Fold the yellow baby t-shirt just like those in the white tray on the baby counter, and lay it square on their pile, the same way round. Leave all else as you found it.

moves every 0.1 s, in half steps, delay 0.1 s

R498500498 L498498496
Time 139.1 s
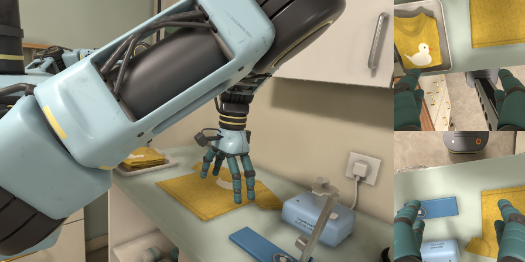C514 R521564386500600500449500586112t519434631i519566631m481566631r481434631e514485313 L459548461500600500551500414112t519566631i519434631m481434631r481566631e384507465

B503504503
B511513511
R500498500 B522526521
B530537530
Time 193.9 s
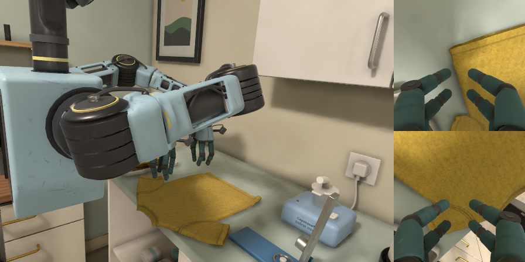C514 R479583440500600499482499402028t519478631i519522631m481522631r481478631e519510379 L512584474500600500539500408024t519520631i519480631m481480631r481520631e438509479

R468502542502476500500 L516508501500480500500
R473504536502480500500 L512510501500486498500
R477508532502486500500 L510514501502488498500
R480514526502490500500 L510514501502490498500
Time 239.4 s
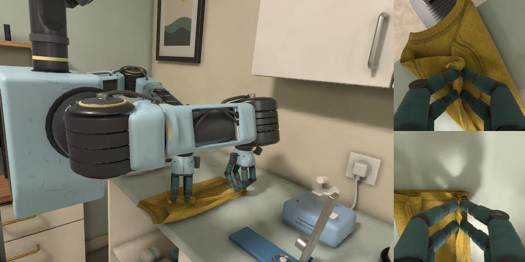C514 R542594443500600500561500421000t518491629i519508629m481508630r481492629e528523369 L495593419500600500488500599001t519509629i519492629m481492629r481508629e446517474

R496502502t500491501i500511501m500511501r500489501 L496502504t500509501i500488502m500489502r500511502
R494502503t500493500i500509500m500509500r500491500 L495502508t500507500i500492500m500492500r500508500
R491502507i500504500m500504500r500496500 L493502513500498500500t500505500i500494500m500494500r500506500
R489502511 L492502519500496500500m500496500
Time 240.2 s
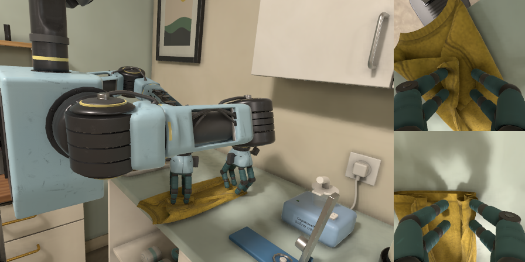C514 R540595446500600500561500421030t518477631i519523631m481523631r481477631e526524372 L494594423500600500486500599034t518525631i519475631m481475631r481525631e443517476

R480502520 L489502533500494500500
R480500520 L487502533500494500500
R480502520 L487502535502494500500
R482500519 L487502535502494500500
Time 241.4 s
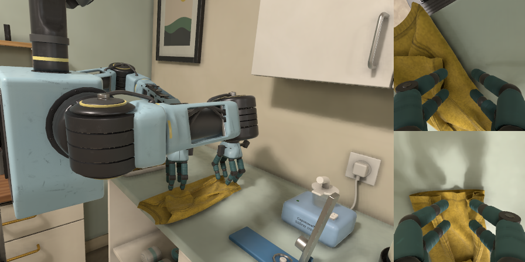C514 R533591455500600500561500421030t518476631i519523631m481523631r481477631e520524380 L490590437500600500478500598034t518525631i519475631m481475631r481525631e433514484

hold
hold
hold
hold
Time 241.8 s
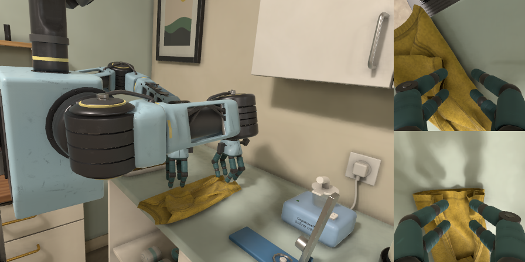C514 R533589455500600500561500421030t518476631i519523631m481523631r481477631e520523380 L490589438500600500478500598034t518525631i519475631m481475631r481525631e432514485

hold
hold
R500500496
hold
hold
R498498496
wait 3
R493496465t500503499i500496499m500496499r500504499 L496496506500504500500t500498499i500503499m500503499r500497499
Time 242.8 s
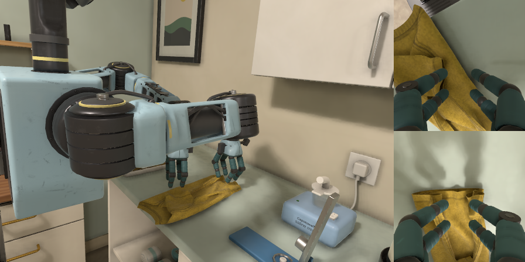C514 R534590455500600500561500421030t518476631i519523631m481523631r481477631e520523380 L490589438500600500478500598034t518525631i519475631m481475631r481525631e433514485

R487492433t500507498i500490497m500490497r500510497 L493492511500508500500t500494498i500508498m500509498r500491498
R482490406t500503499i500496499m500495499r500505499 L490488519500512498500t500498500i500502500m500503500r500497500
R480490400502500500500t500508498i500487496m500486496r500513496 L490486521502514498500t500495499i500507498m500507498r500492498
R480494406t500499501i500500501m500500501r500500501 L490486523502516500500t500502501i500498501m500496501r500503501
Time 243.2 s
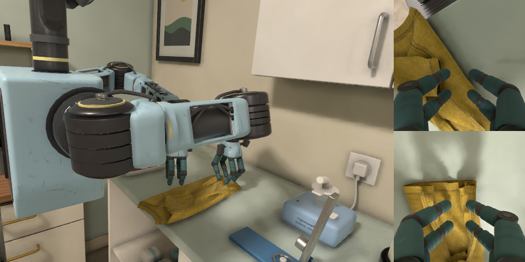C514 R532589446501600500561500421019t518481630i519517629m481516630r481484629e528520368 L489588440500600499482501598026t518521630i519479630m481480630r481520630e430514486

R481496416t500506499i500490497m500490497r500510497 L490486527502518500500m500496501
R482498428t500501502i500503503m500503503r500497503e523482440 L490486529500520500500e477492510
R483498438t500503499i500497499m500496499r500503499e516484449 L487486533500522500500
R484502449t500510496i500486494m500485494r500514494 L487486533500522500500
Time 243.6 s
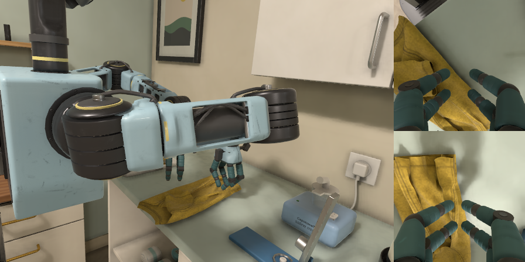C514 R529588433501600501561501421010t518485630i519511629m481511629r481489629e533517356 L488585444500600500492500600029t518523631i519478631m481477631r481522631e426513488

R483506458t500503501i500499502m500500502r500500502 L487484533500524500500
R487514467t500500502m500504503r500497503 L489484533500524500500
R488522473t500495502i500506503m500504502 L491484535502526500500
R488528477t500503499i500495498m500494498r500507498 L493486536502526500500
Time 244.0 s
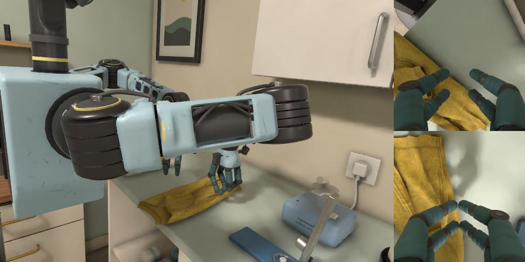C514 R527590426500600501561501421004t518489630i519509630m481510631r481490630e534516351 L486583450500600500505500600029t518523631i519478631m481477631r481523631e422512490

R490530481t500501501i500502501m500501501r500499501 L493488534502526500500
R491524487t500501501i500502501m500502501r500498501 L495490532500528500500
R493516493 L495492532500528500500
R492508501 L500494530500528500500
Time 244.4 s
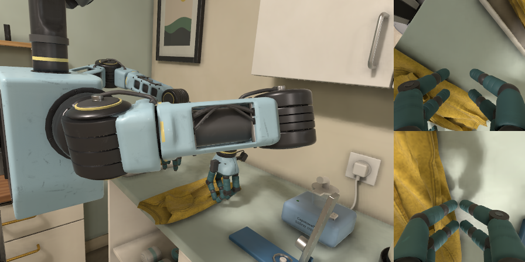C514 R526594424500600501561500421004t518489631i519510631m481510631r481490631e535518350 L485581455500600500520500598029t518523631i519478631m481477631r481523631e419513491

R489504509 L502496530502528500500
R484502519 L506498529502526500500
R482502525 L508500529502526498500
R480500528 L510500529500526498500e500500500
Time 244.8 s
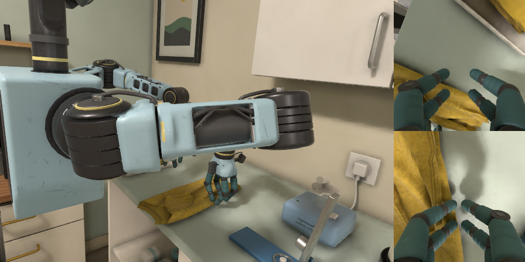C514 R524595426500600501561500421005t518489631i519511631m481511631r481489631e534519353 L486581460500600500534500594029t518523631i519478631m481477631r481523631e417513492

R479500530 L511498531500526500500
R483498531 L513498531500526500500
R486500529 L515498531500526500500
R492498523 L515500531500526500500
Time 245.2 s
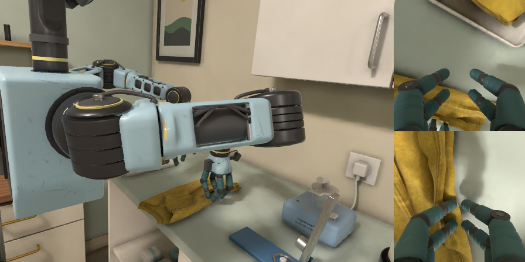C514 R521595431500600500561500421005t518489631i519511631m481511631r481489631e533519358 L488581465500600500547500588029t518523631i519478631m481477631r481523631e417513492

R496500520 L515498531502526500500
R503498516 L516498529502528498500
R509498517 L516498525502528498500
R514498519 L516500523500528498500
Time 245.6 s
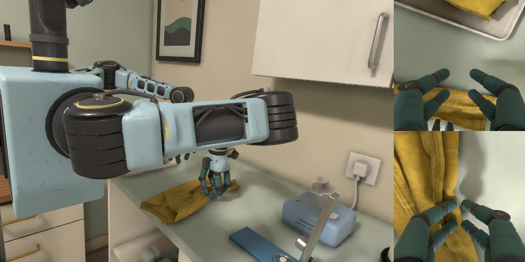C514 R521595434500600500561500421005t518489631i519511631m481511631r481489631e532520361 L491581470500600500560500580029t518523631i519478631m481477631r481523631e418514492

R518500522 L516500521500526500500
R522500524 L515500517500526500500
R524498524 L513498515500526500500
R524498524 L511498511502522500500
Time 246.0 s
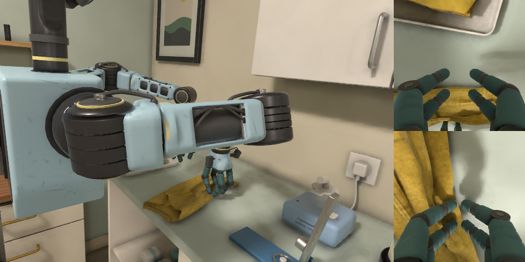C514 R524595438500600500561500421005t518489631i519511631m481511631r481489631e530521364 L494581474500600500571500571029t518523631i519478631m481477631r481523631e420515491

R524498524 L507498509
R524498524 L507498507502508500500
R522498524500500498500 L506498504
R522498524 L506498504
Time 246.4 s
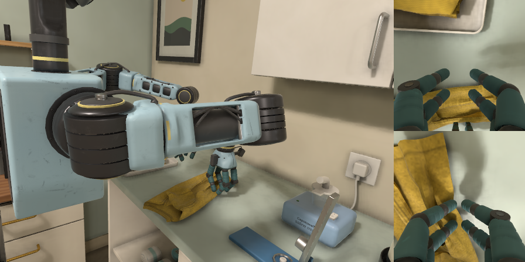C514 R528595442500600500561500421005t518489631i519511631m481511631r481489631e529522367 L495581476500600500576500565029t518523631i519478631m481477631r481523631e421516491

R520498524502500496500 L506500504500502498500
R520498522 L506500504
R520498522504500496500 L506500502
R522500522504500496500 L506498502500502500500
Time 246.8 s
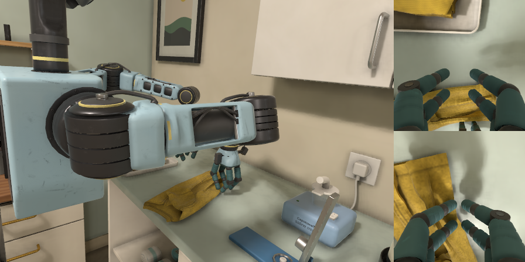C514 R532595446501600501562500421005t518489631i519511631m481511631r481489631e527523371 L496581477500600500577499564029t518523631i519478631m481477631r481523631e421516491

R522500522 L506498502
R522500522502500496500 L504498502
R520498522502500496500 L504498502
R520498522
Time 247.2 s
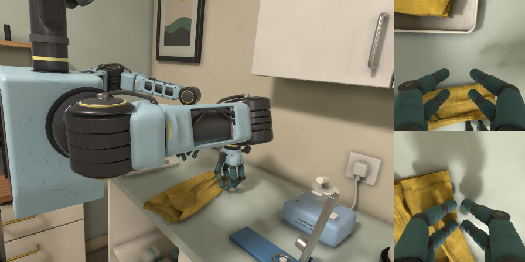C514 R535595450503600502562500421005t518489631i519511631m481511631r481489631e525524374 L497581477500600500578500563029t518523631i519478631m481477631r481523631e422516491

R520498522504500496500 L502498500
R520498524504500494500 L502498500500502500500
R520498526504500494500 L502498500
R518498526504500494500 L502498500
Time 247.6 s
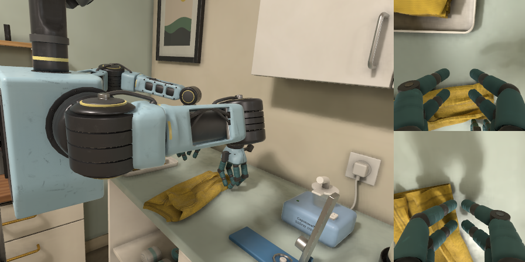C514 R539595454504600504562500421005t518489631i519511631m481511631r481489631e522525378 L498581478500600500578500563029t518523631i519478631m481477631r481523631e422516490

R518498526504500494500
R514496523504500494500
R510494519504500494500 L500500498
R505488514504500494500
